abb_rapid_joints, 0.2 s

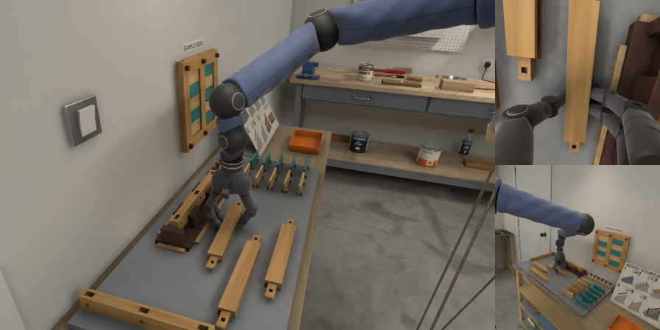R joints 75 27 -103 92 -70 -15 150, 740 -95 42, 2 0 -100, 100 6 2, 39, tips 0 -31 176, 15 30 178, -15 30 178. Torso joints 881. Base. Camera 492 643 637, 23 -85 -46, -96 -28 4
MoveAbsJ [75.2,27.3,-102.6,91.5,-70.5,-14.9,150.1], vmax, fine, tool0;
g_MoveTo 38.8;
Set_thumb [0.0,-31.3,176.4];
Set_index [15.2,30.2,177.8];
Set_middle [-15.2,29.8,178.0];
Set_torso [880.8];
Set_base [0.0,0.0,0.0];

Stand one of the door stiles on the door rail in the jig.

MoveAbsJ [75.3,27.3,-102.7,91.6,-70.4,-14.9,150.1], vmax, fine, tool0;
g_MoveTo 22.4;
Set_thumb [0.0,-27.0,175.5];
Set_index [15.2,26.6,177.8];
Set_middle [-15.2,25.3,178.0];
